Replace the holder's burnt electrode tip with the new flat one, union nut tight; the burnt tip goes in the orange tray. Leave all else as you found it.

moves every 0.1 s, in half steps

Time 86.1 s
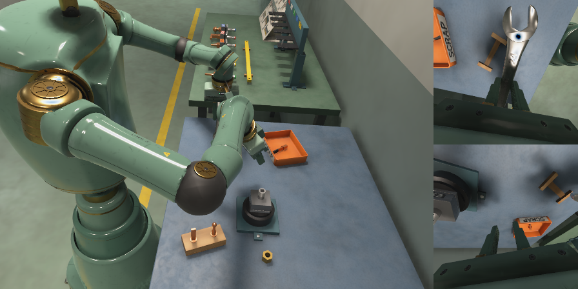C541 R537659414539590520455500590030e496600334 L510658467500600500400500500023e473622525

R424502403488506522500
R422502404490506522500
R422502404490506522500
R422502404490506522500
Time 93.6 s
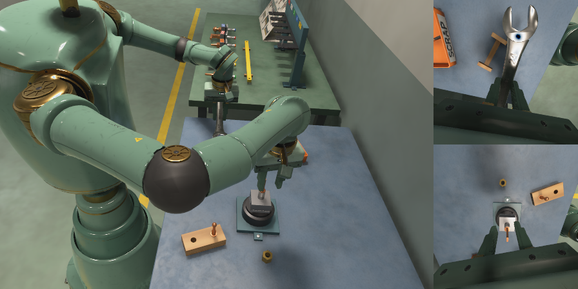C541 R539646372500600500403500474043e490579322 L510658467500600500400500500023e473622525

R506584430500446498500
R505582432500446498500
R505580432500448498500
R505578434500450498500
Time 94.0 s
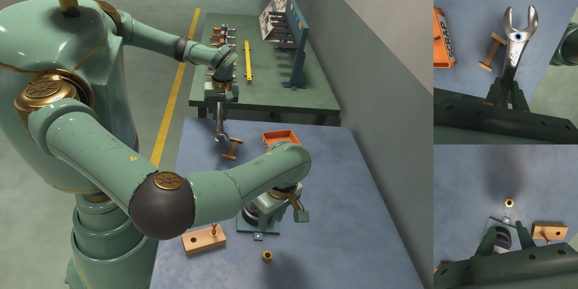C541 R540663358500600501420500440042e486586316 L510658467500600500400500500023e473622525

R505568444498456498500
R503548459498468498500
R500528476500480500500
hold
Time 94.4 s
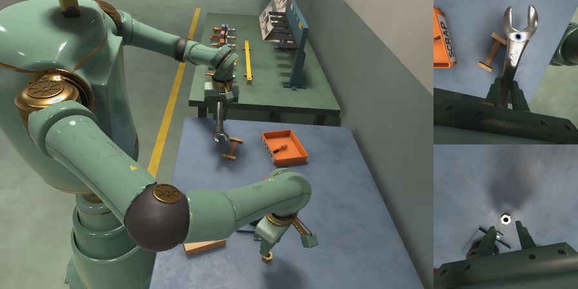C541 R541673350499600500435500424042e484591314 L510658467500600500400500500023e473622525

R500502498
hold
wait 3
R498496502
hold
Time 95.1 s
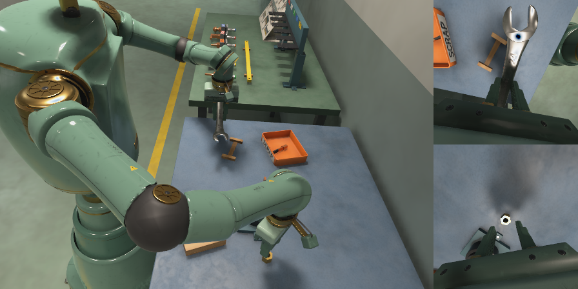C541 R541673351500600500435500424042e484591314 L510658467500600500400500500023e473622525

hold
hold
R498520500
R500540500
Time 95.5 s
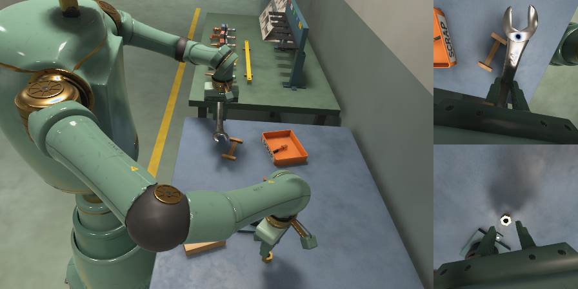C541 R541675351500600500435500424042e484592314 L510658467500600500400500500023e473622525

R500552500
R500550500500500498500
R498542500
R498530500
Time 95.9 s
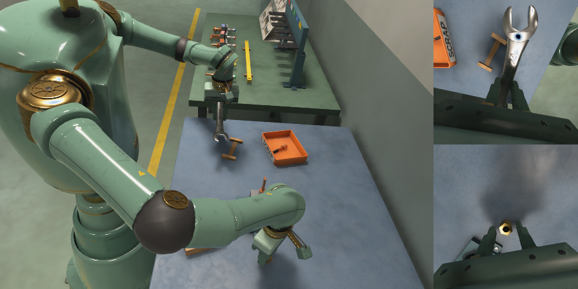C541 R541685351500600500435500424042e485597317 L510658467500600500400500500023e473622525

R498514498
hold
hold
R500498500
R500498500500500500460
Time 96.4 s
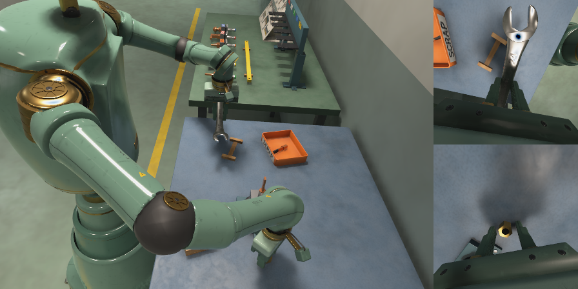C541 R541686351500600500435500424042e486598317 L510658467500600500400500500023e473622525

R500500500500500500460
R498500500500500500476
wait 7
R500500498
hold
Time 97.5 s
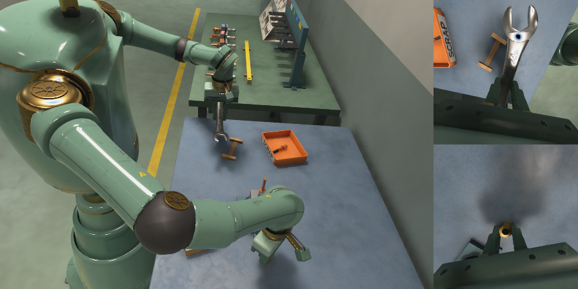C541 R541686351500600500435500424023e486598317 L510658467500600500400500500023e473622525

hold
hold
R498468500500498500500
R499434504500496500500
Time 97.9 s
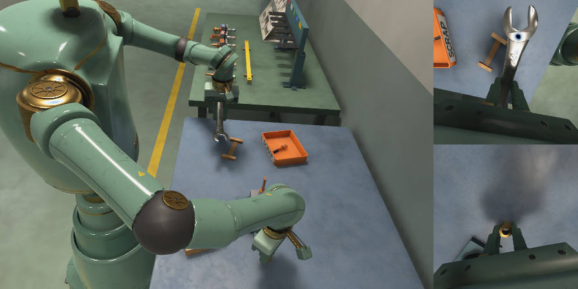C541 R541682350500600500435500424023e485597316 L510658467500600500400500500023e473622525

R498406513500490500500
R496398521500484500500
R496396533500474500500
R494402546498466502500
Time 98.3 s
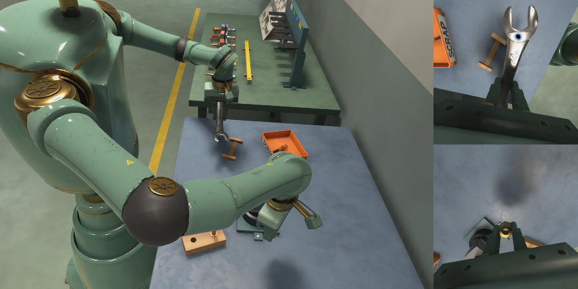C541 R540662356501600500447501415023e484587314 L510658467500600500400500500023e473622525

R492408560498454502500
R490416573500446500500
R492424581500438500500
R490434585500434500500
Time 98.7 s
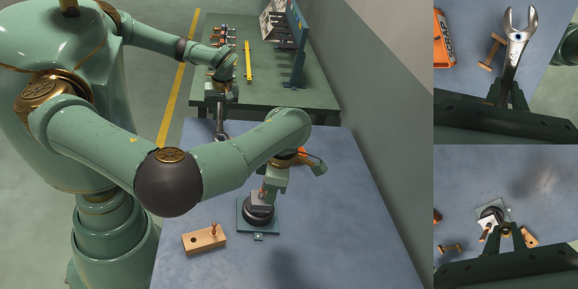C541 R539645371500600500484500401023e488578319 L510658467500600500400500500023e473622525

R492448583500436500500
R492464572500444500500
R494498548500464500500
R496532521500484500500
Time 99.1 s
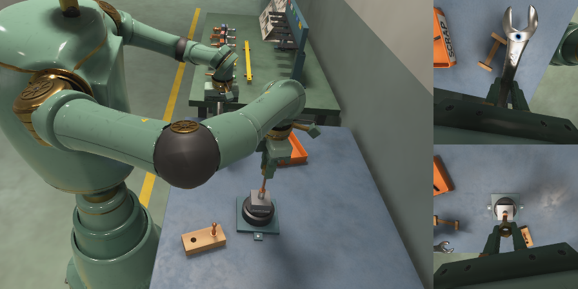C541 R538641384500600500518500402023e493573328 L510658467500600500400500500023e473622525

R499546504
R500538500
R500522500
R498510500
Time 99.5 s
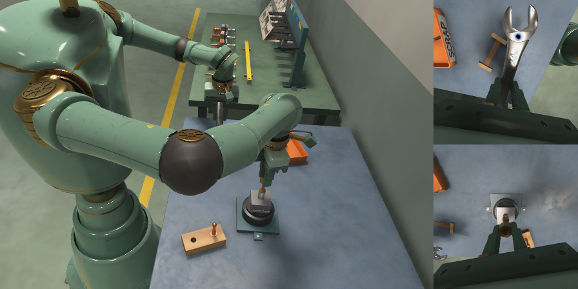C541 R538648384500600500519500402023e494577328 L510658467500600500400500500023e473622525

hold
hold
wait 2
R500500498
R500506498
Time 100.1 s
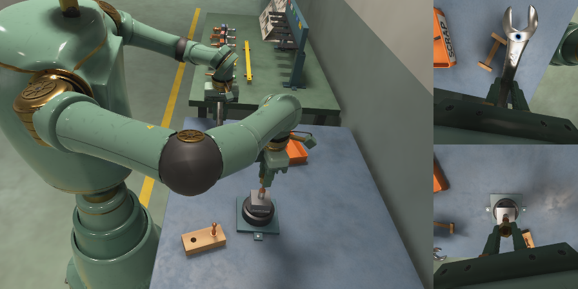C541 R538649384500600500519500402023e494578328 L510658467500600500400500500023e473622525

R498512498
R498508500
hold
hold
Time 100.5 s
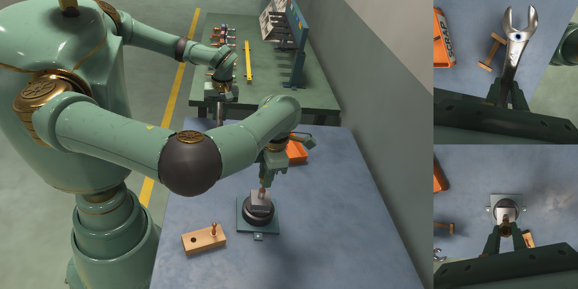C541 R538649384500600500518500402023e494578328 L510658467500600500400500500023e473622525

hold
R498500498
R498494498
R498494500
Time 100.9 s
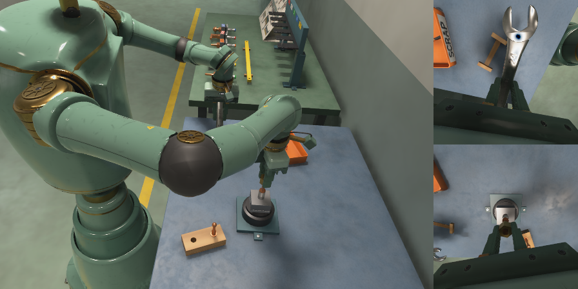C541 R538649384500600500518500402023e494578328 L510658467500600500400500500023e473622525

hold
R498504500
R500512500
hold
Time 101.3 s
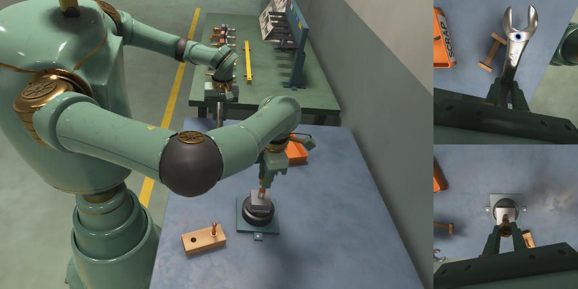C541 R538650384500600500518500402023e494578328 L510658467500600500400500500023e473622525

hold
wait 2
R498500500
R498512500
R498530500
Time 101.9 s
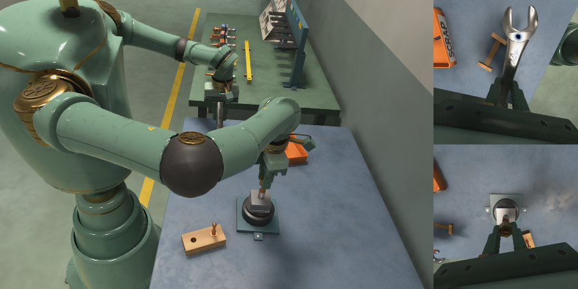C541 R538651384500600500518500402023e494579328 L510658467500600500400500500023e473622525

R500542500
R500542500
R498532500
R498516498
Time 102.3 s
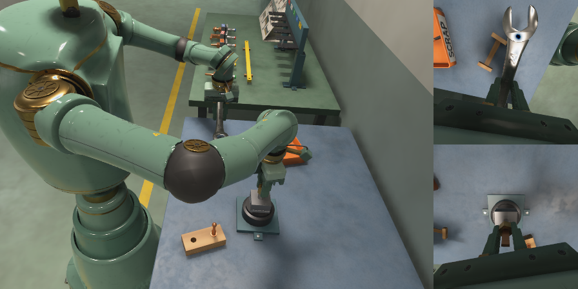C541 R538659384500600500519500402023e495583329 L510658467500600500400500500023e473622525

R500504498500526500500
R500504500500572500500
R500504500502606500500
R500504498502620500500
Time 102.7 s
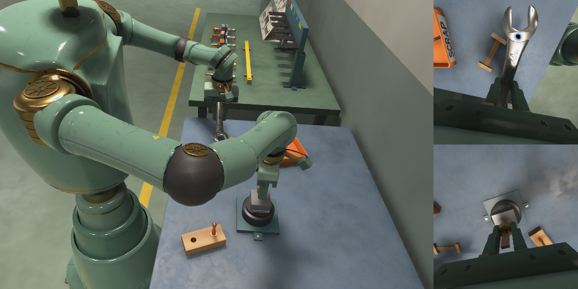C541 R538660384500600500476500403023e495585329 L510658467500600500400500500023e473622525

R500504498500624500500
R500504498502622502500
R500504498502622502500
R500504498502624502500
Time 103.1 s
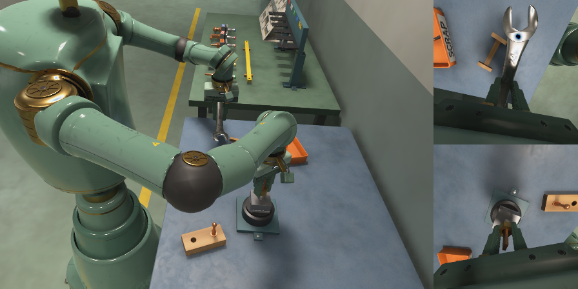C541 R538660384500600500410500456023e495588328 L510658467500600500400500500023e473622525

R500504498502622502500
R500504498502622502500
R498504498502622502500
R498504498502622502500
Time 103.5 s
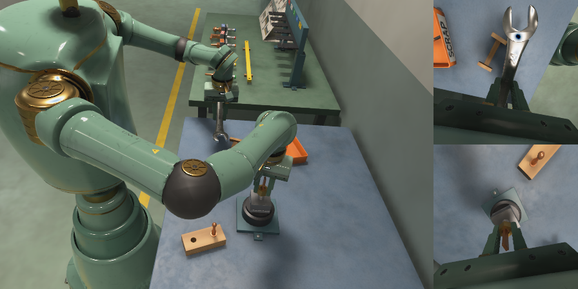C541 R538660384500600500409500541023e494592328 L510658467500600500400500500023e473622525

R498504498502624502500
R498504498502624502500
R498504498502622502500
R498504498502624502500
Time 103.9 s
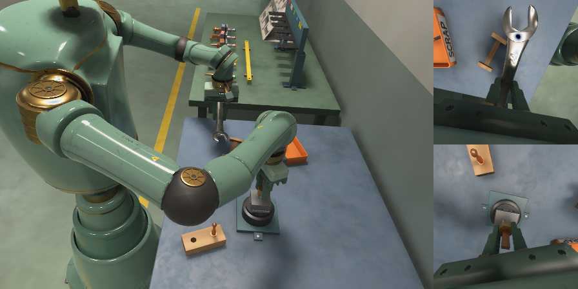C541 R538660384501600499473501596023e494596328 L510658467500600500400500500023e473622525

R498504498502622502500
R498504498502622502500
R498504498504624501500
R498504498504622501500
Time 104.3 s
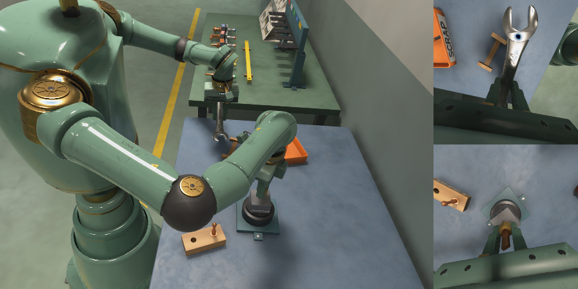C541 R538660384500600499557501582023e493601328 L510658467500600500400500500023e473622525

R498504498504622501500
R498504498502622502500
R498504498502622502500
R498504498502624502500
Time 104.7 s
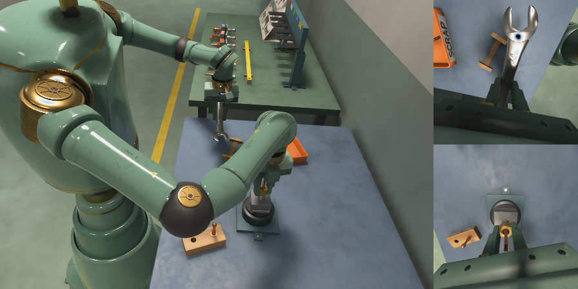C541 R538660384500600499600500510023e492606328 L510658467500600500400500500023e473622525

R498504498502624502500
R500504498502622502500
R500504498504622501500
R500504498504622499500
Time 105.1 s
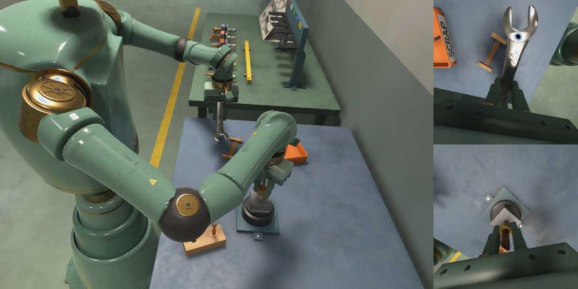C541 R538660384500600499571499430023e491611330 L510658467500600500400500500023e473622525

R500504498502596502500
R500504498502550502500
hold
hold
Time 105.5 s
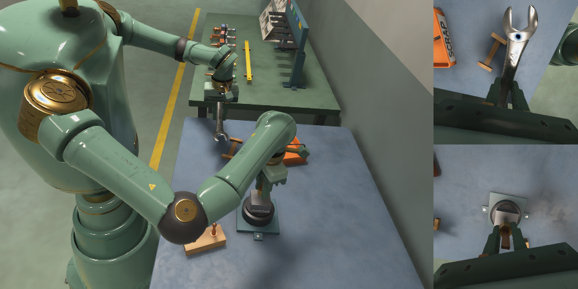C541 R538660384500600500535499406023e490614331 L510658467500600500400500500023e473622525

hold
R499504496502500500513
hold
hold
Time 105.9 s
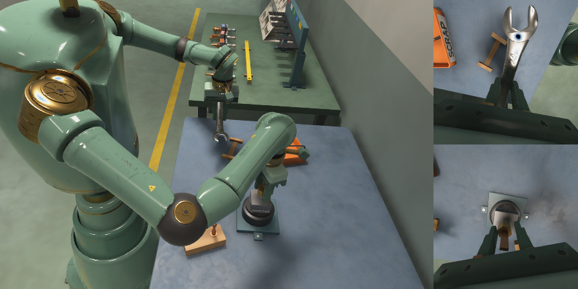C541 R538661384500600500535500406036e490614330 L510658467500600500400500500023e473622525

hold
R498496502500474500500
R498498502500426500500
R500498500500390498500
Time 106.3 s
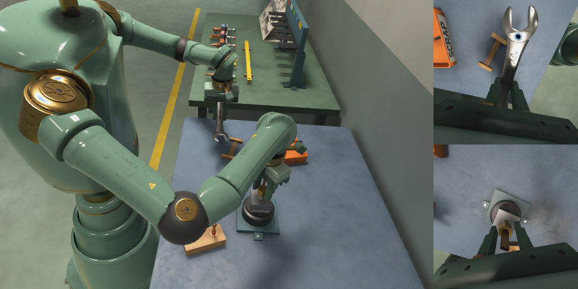C541 R538661384500600500564500424036e490613330 L510658467500600500400500500023e473622525

R500498498500378498500
R498498500500378498500
R498498500498376498500
R498498500498376498500
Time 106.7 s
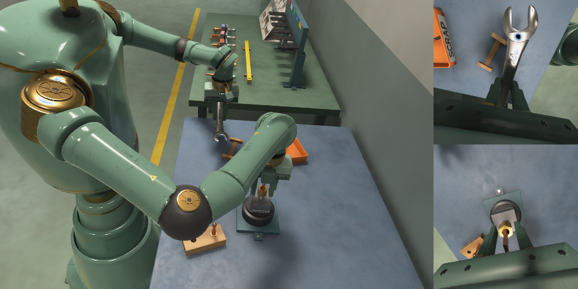C541 R538660384500600500600500502036e492607328 L510658467500600500400500500023e473622525

R500498500500376498500
R500498500500376500500
R498498500500378500500
R498498500500376498500
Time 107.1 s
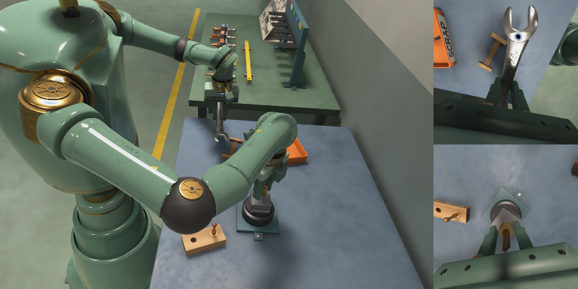C541 R538660384500600500561500579036e493601328 L510658467500600500400500500023e473622525

R498500500500376498500
R500498500500376498500
R500498500500376498500
R498498500500376498500
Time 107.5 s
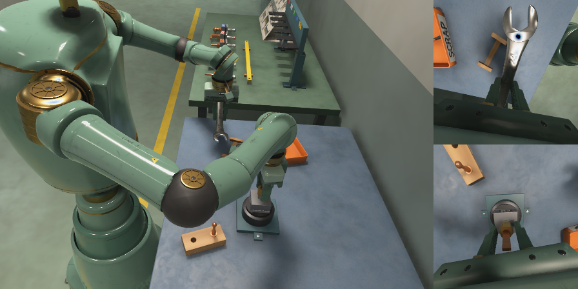C541 R538660384500600500476500597036e493596327 L510658467500600500400500500023e473622525

R498498500500376500500
R500498500500376500500
R500500500500376498500
R498500500500376498500
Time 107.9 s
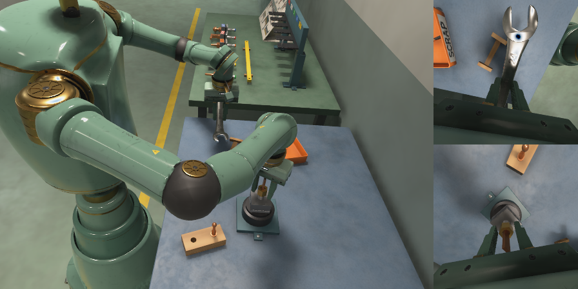C541 R538661384500600500409500541036e494592328 L510658467500600500400500500023e473622525

R498498500500376498500
R498498500500376498500
R498498500500376498500
R498498500500376500500
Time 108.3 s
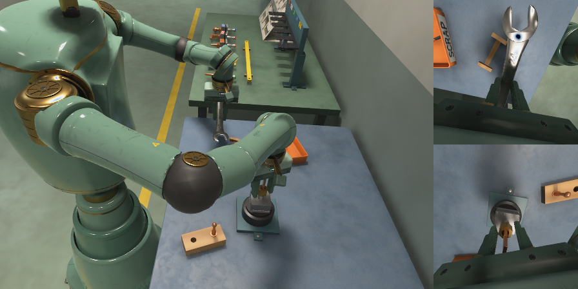C541 R538660384500600500411500455036e495588328 L510658467500600500400500500023e473622525

R500498500498376500500
R500498500498376498500
R498500500500376498500
R498498500500376498500
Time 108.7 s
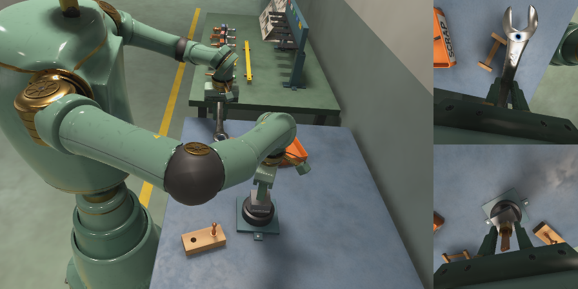C541 R538661384500600500480500402036e495584329 L510658467500600500400500500023e473622525

R498498500500376500500
R500498500500402500464
R500500500500450500500
hold
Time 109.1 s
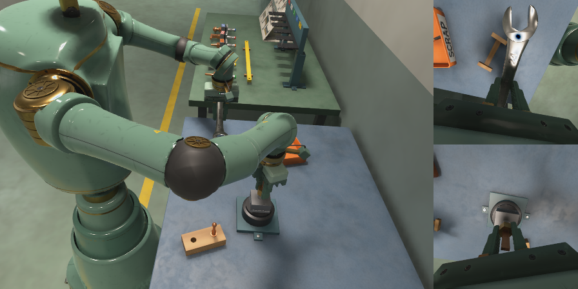C541 R538660384500600500535500406023e495582330 L510658467500600500400500500023e473622525

hold
R498500498500528500500
R498500498500576500500
R498500498500610500500
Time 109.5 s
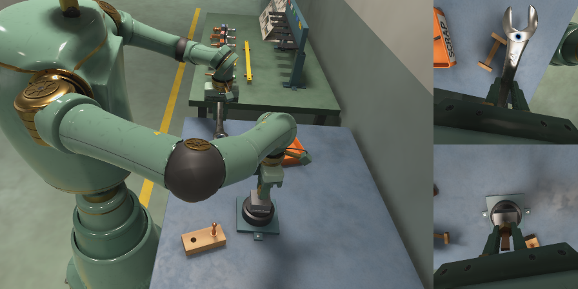C541 R538660384500600500501500400023e495583329 L510658467500600500400500500023e473622525

R498500498500622502500
R498500498500624502500
R498500498502624502500
R498500498502624502500
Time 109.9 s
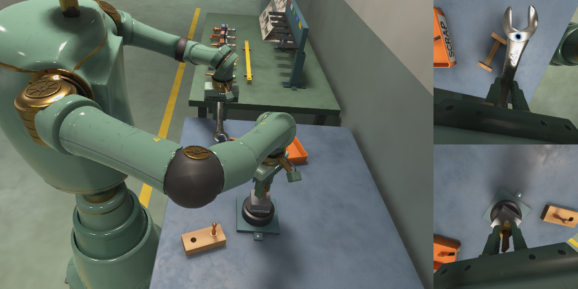C541 R538660384501600499423500437023e495586329 L510658467500600500400500500023e473622525

R498500498502624502500
R498500498502624502500
R498500498504624501500
R498500498504624501500
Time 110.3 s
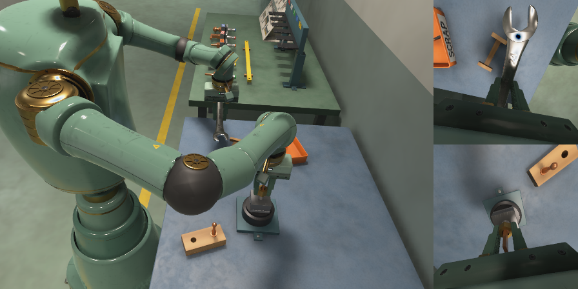C541 R538660384500600499402500521023e495589328 L510658467500600500400500500023e473622525

R498500498502624502500
R498500498502624502500
R498500498502626502500
R498500498502626502500
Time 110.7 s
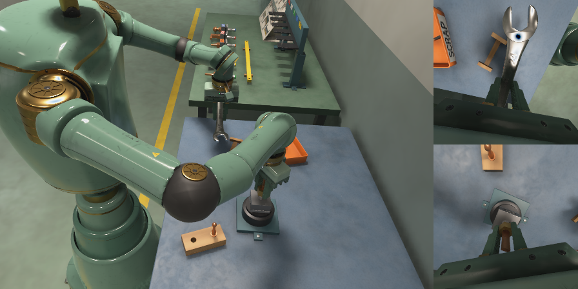C541 R538661384500600499455501590023e494593328 L510658467500600500400500500023e473622525

R498500498502624502500e496528499
R500500498502624502500
R500500498502624502500
R500500498502626502500
